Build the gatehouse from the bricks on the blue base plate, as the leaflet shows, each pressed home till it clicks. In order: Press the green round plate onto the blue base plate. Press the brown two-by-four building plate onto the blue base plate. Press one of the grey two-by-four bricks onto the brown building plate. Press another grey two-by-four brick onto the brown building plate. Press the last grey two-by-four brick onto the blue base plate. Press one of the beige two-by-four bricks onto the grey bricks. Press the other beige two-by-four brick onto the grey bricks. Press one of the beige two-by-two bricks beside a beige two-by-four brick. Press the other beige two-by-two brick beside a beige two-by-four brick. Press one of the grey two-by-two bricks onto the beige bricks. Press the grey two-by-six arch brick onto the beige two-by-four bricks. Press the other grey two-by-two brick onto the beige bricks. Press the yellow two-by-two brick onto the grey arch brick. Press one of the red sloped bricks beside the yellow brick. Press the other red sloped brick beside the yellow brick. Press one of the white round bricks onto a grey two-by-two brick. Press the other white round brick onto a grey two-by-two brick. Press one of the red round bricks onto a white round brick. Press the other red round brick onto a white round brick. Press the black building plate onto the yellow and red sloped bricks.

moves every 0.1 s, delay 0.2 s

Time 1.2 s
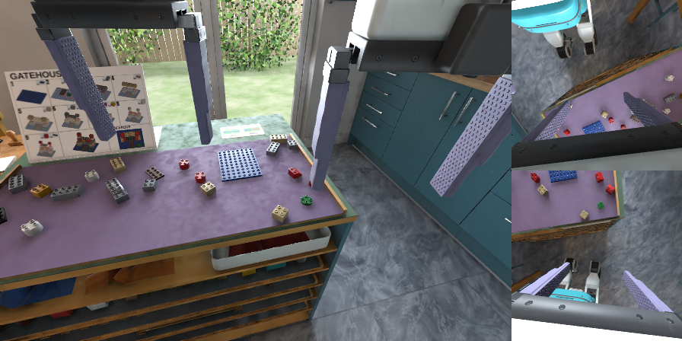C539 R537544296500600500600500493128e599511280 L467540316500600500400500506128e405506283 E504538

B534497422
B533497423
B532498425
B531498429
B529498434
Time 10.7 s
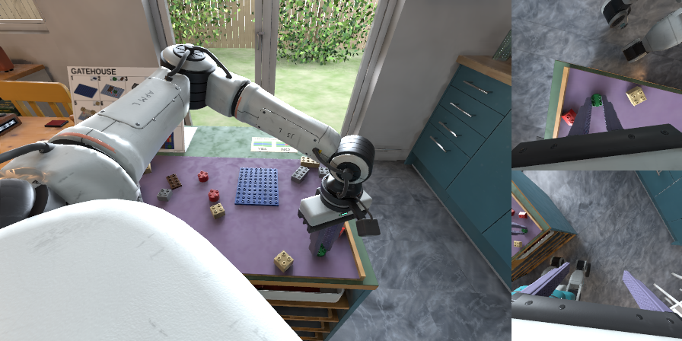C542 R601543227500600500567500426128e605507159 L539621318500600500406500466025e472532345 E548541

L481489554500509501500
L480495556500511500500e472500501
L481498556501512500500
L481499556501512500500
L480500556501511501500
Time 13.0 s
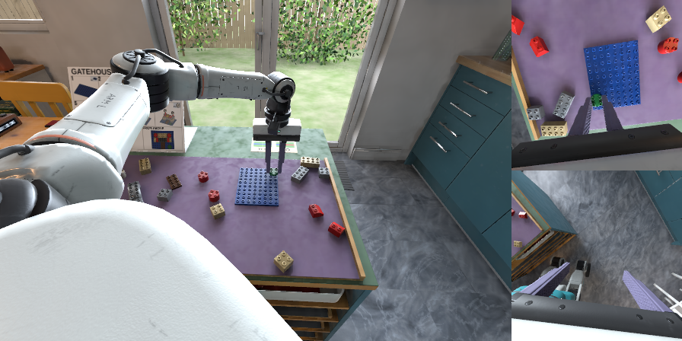C542 R601543227500600500567500426128e606507159 L516619384500600500400500504025e452535347 E548541

L500504500
L500506500
L500508500
L500508500
L500510500
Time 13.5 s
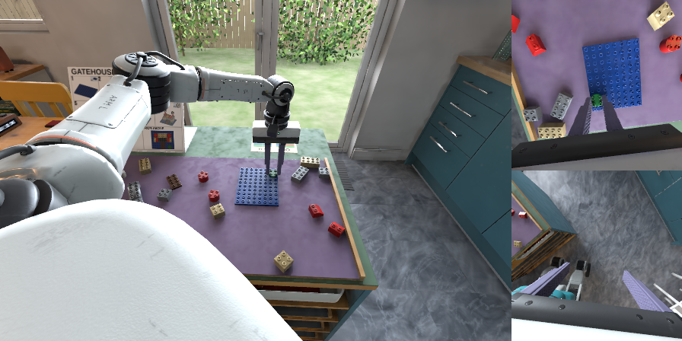C542 R601543227500600500567500426128e606507159 L515621384500600500400500504025e452536347 E548541

L500510500
hold
hold
R501500502 L500505500
L500501500
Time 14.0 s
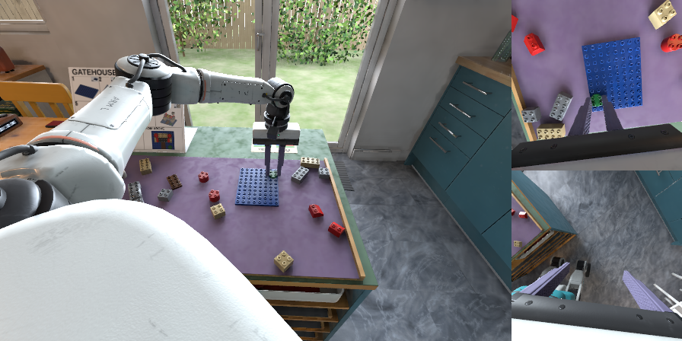C542 R601544227500600500567500426128e606507159 L516622385500600500400500504025e453537348 E548541

L500500500
hold
hold
L500499500500500501514
L500499500500500501511
hold
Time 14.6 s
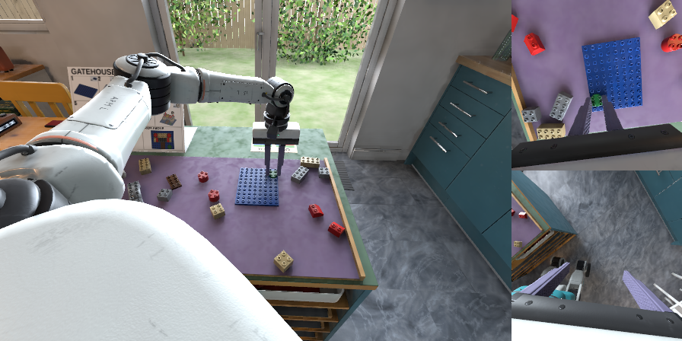C542 R601543227500600500567500426128e606507159 L515622384500600500400500504025e452537347 E548541

hold
hold
hold
hold
hold
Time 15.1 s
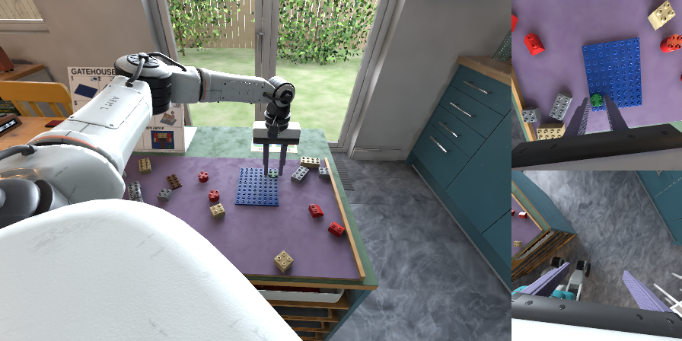C542 R601543227500600500567500426128e605507159 L515621384500600500400500504036e453537347 E548541

L498494499
L496481499500499500500
L482475499500496499500
L461478497500492500500
L445486495499488500500
L440493494499486500500
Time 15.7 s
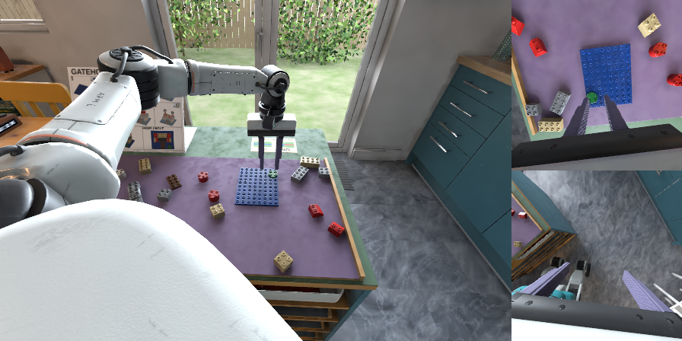C542 R601543227500600500567500426128e605507159 L509613384500600501400500499036e447534346 E548541

L440498494499485500500
L440500495500484501500
L439501495500483501500
L439500494499484500500
L439501494499485500500
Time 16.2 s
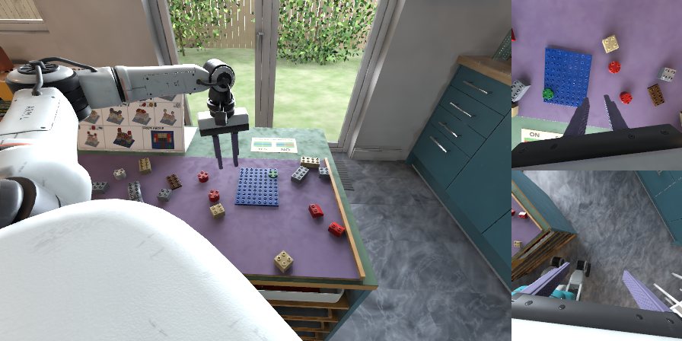C542 R601543227500600500567500426128e606507159 L480611381500600501403501474036e419537337 E548541

L440502495500486501500e468515469
L442506495500489501500e472515470
L446513495499492501500e477514471
L459519496499496501500
L480521498
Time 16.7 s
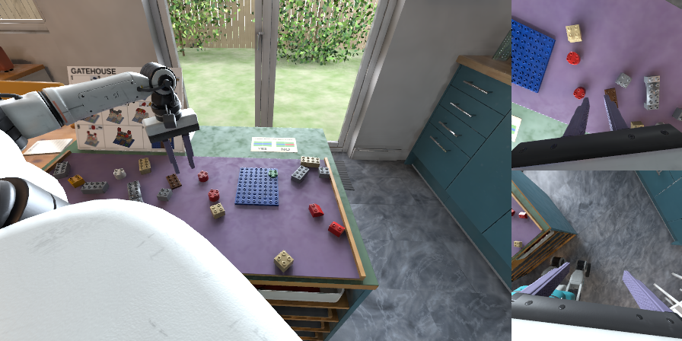C542 R601543227500600500567500426128e605507159 L443612377501600501415501448036e398544319 E548541

L494517499
hold
hold
hold
hold
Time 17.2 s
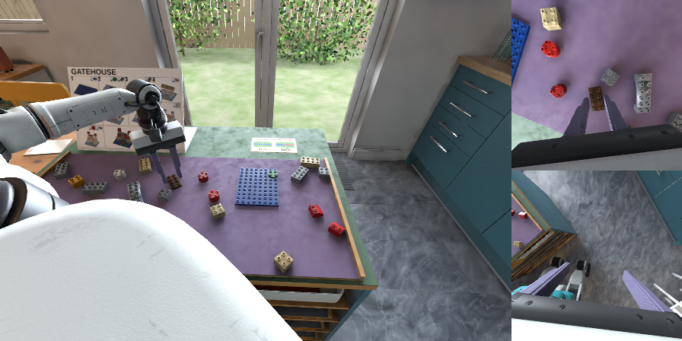C542 R601543227500600500567500426128e605507159 L435620376500600500416500446036e394547314 E548541

hold
L500503501500499500500
L500506501
L500507501500499500500
L500505501
L500503500
hold
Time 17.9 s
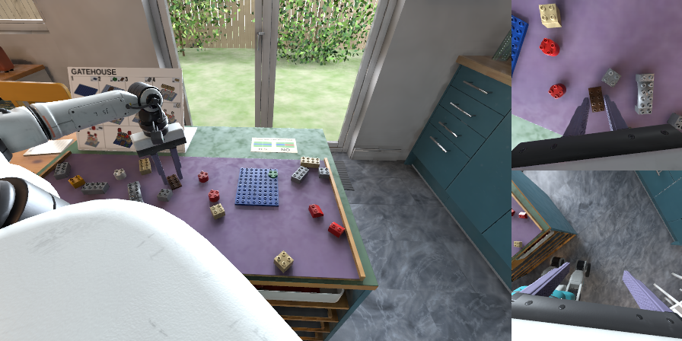C542 R601543227500600500567500426128e606507159 L435622377500600500417500445036e395547314 E548541

hold
hold
L500500500500500500464
hold
hold
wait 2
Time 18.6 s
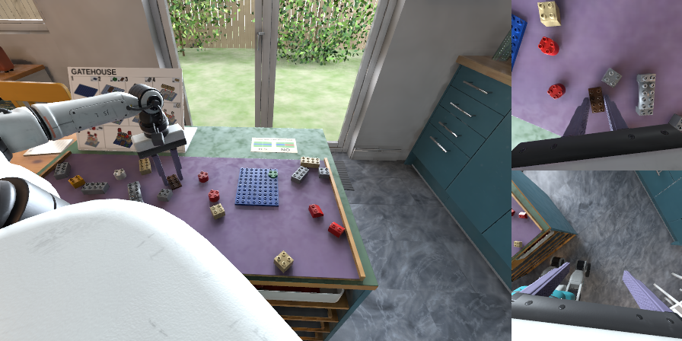C542 R601543227500600500567500426128e606507159 L435623377500600500417500445028e395547315 E548541

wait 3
L500488500
L503476500500499500500
L519472499500493500500
L537474498500487500500
L549483497500482500500
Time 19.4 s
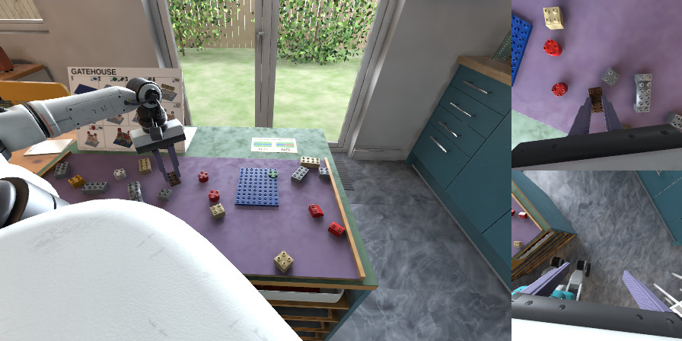C542 R601543227500600500567500426128e606507159 L435619377500600500417500445025e394547314 E548541

L554493497500479500500
L556499497500476500500
L557501497500475499500
L557501496500474499500
L556501496500474499500
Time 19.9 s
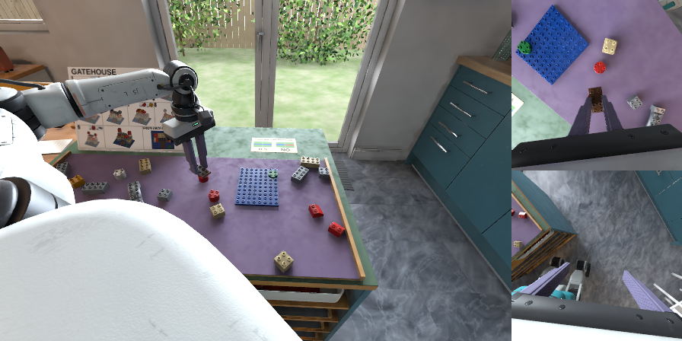C542 R601543227500600500567500426128e606507159 L462610376499600500442500419025e405541327 E548541

L556501497500476499500
L555502497500478499500e543489521
L554504497501483499500e542488517
L550506498501488499500
L537510498500493499500
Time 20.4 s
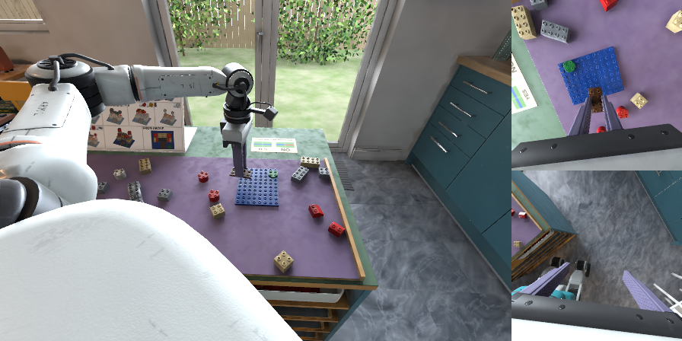C542 R601543227500600500567500426128e606507159 L493611374499600499484499401025e427535341 E548541

L523513499
L510512500
L502508500
L499505500
L499504500
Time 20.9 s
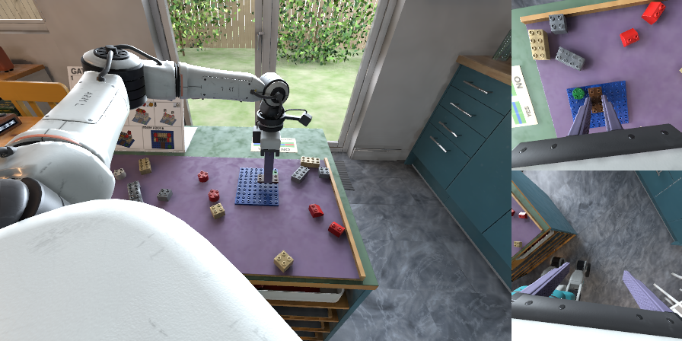C542 R601543227500600500567500426128e605507159 L511616373500600500496500400025e442534345 E548541

hold
hold
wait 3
L501501499
L501503498
L501504498
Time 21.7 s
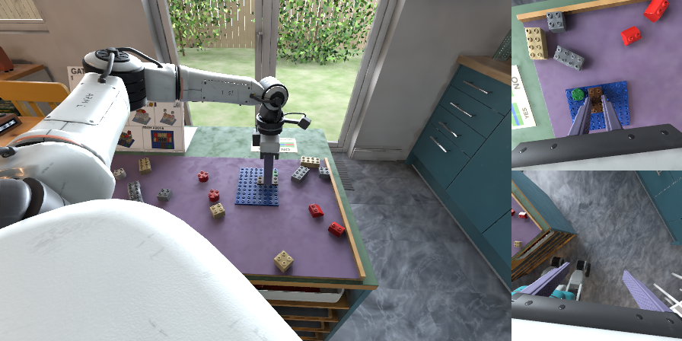C542 R601543227500600500567500426128e605507159 L510618373500600500496500400025e442534346 E548541

L501504500
L500506500
L500507500
L500506500
L500507500
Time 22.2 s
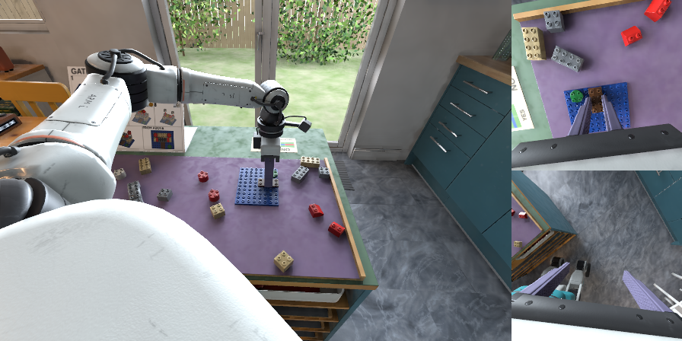C542 R601543227500600500567500426128e605507159 L511620372500600500496500400025e443535346 E548541

L500509500
L500511500
L500512500
L500513500
L500513500
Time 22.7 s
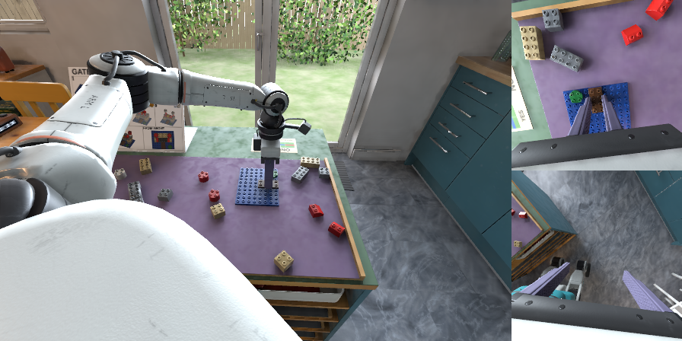C542 R601543227500600500567500426128e606507159 L511621373500600500496500400025e443536346 E548541

L500514500
hold
L500513500
L500507500
L500502500
L500501500
hold
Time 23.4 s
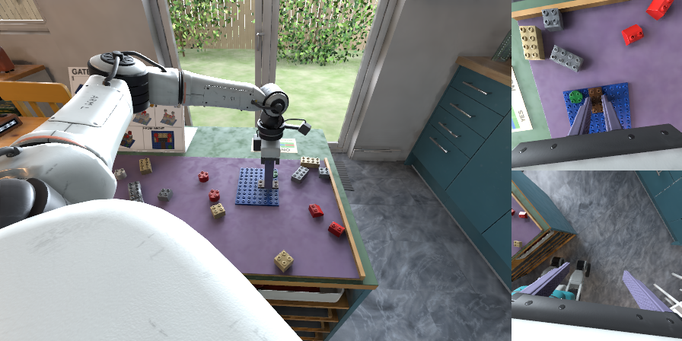C542 R601543227500600500567500426128e606507159 L511621373500600500496500400025e443536346 E548541

hold
hold
L500500500500500500517
hold
hold
hold
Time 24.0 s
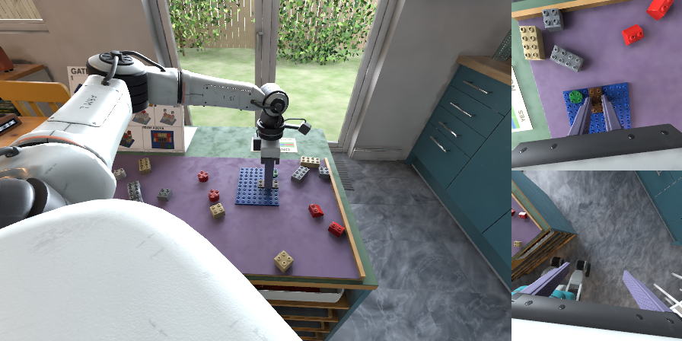C542 R601543227500600500567500426128e605507159 L511621372500600501496501400025e443536346 E548541

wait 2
L499498500
L498488500
L492477500
L474475499
L454481498
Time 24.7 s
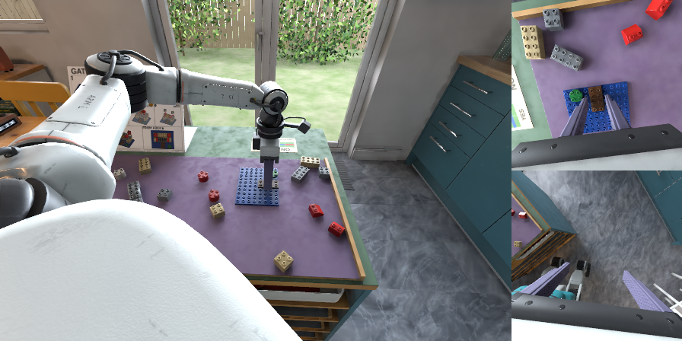C542 R601543227500600500567500426128e605507159 L510619372500600500496500400042e442535345 E548541

L443490498499499500500
L441496498
L442499498500499501500
L441500498500498501500
L441500498
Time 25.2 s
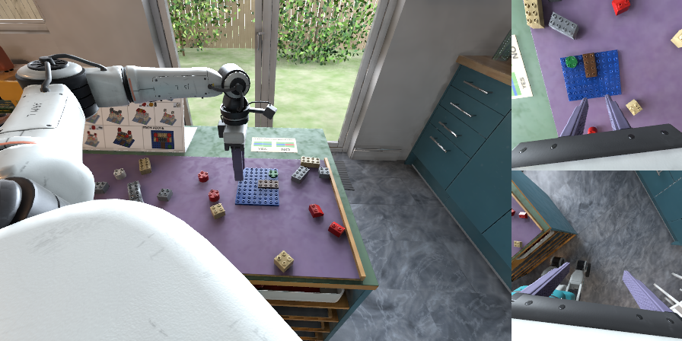C542 R601543227500600500567500426128e606507159 L489610372501600500497500400042e419537337 E548541

L441500498499499501500e466516467
L441500498499499501500
L442500498500498500500
L441500497500498501500
L441500498e481512468
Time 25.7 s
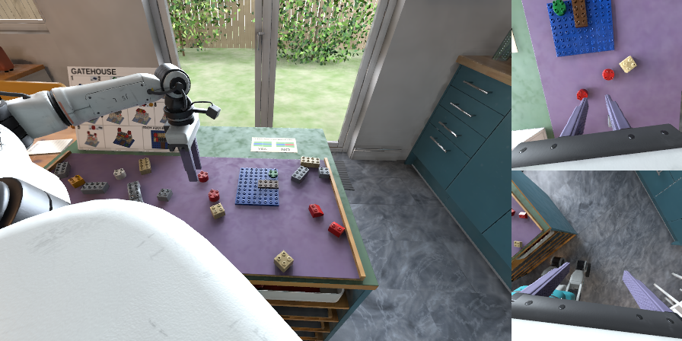C542 R601543227500600500567500426128e605507159 L454610370501600500499500400042e398545319 E548541

L441500498500499501500e485511471
L441500498500498501500e488508474
L441500498e490506476
L441500499500499501500e492502480
L441501498e494501484
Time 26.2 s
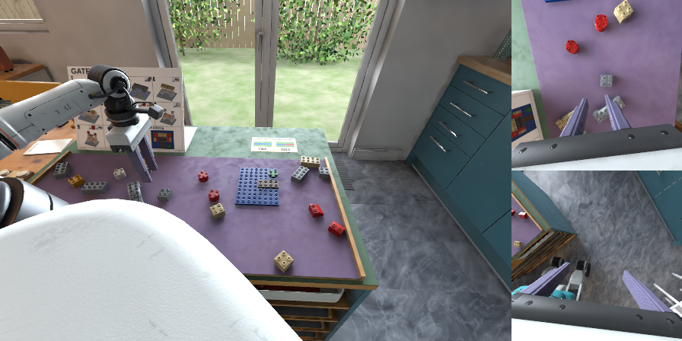C542 R601543227500600500567500426128e606507159 L421610369501600500502500400042e388551301 E548541

L442502498500498501500e496501489
L445506499
L450511499
L466514499
L482515500
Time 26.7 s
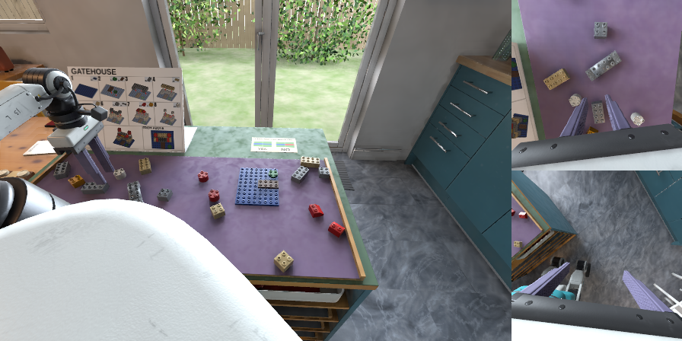C542 R601543227500600500567500426128e606507159 L389611368501600500505500400042e385552293 E548541

L493510501
hold
hold
L501500500500500500500
hold
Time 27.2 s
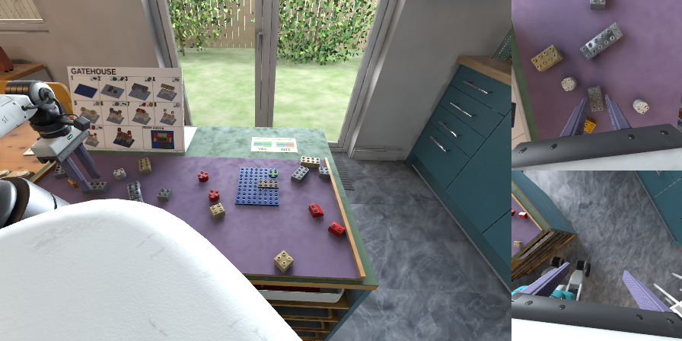C542 R601543227500600500567500426128e605507159 L378617367500600500505500400042e384552292 E548541

hold
L499501501
L498503502500499500500
L499507502
L500510501e501505500
L500510500e501506500
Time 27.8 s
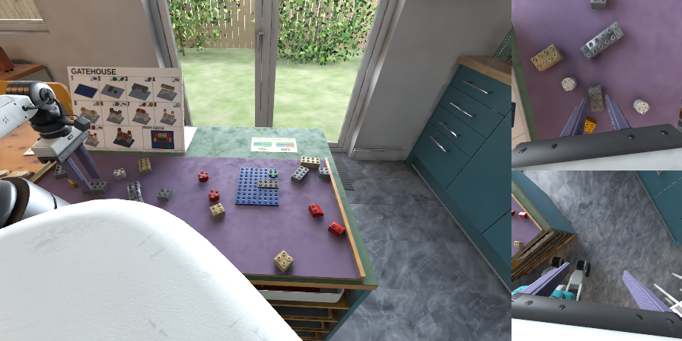C542 R601543227500600500567500426128e605507159 L378617368500600500505500400042e384552293 E548541

L500508499e501505500
Le500501499
L500501500
hold
L500500501
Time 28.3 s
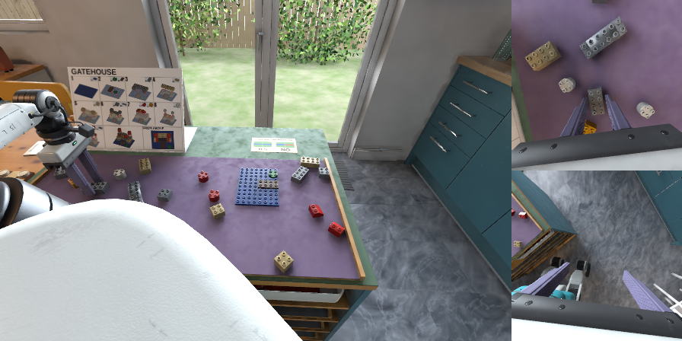C542 R601543227500600500567500426128e606507159 L378622368500600500506500400042e385554293 E548541

L500500500500500500460
L500500500500500500460
L500500500500500500460
L500500500500500500462
hold
hold
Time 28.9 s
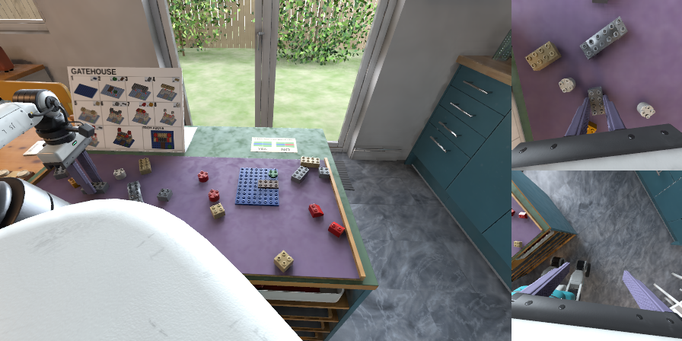C542 R601543227500600500567500426128e605507159 L378622368500600500506500400031e385554293 E548541

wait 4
L500486500
L504473501
L522471503500501500500e500494503
L542476506e502497507
L554485507499501500500e504498512
L559494507e506498517
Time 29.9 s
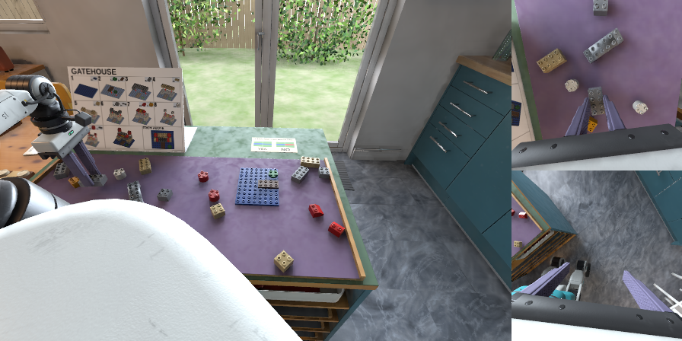C542 R601543227500600500567500426128e606507159 L380614368500600501506501400031e384552293 E548541

L559499508499502499500e508499520
L559500509500502499500e509498521
L560501508e511495524
L560501508500502499500e514492528
L560500508e517490530
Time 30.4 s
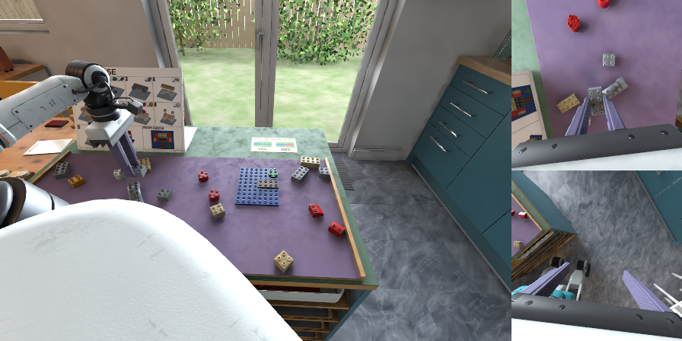C542 R601543227500600500567500426128e605507159 L414609373500600500503500400031e388550303 E548541

L560500508500502499500e520490531
L559500508e524489532
L559501508500502500500
L560500508
L559501508501501499500
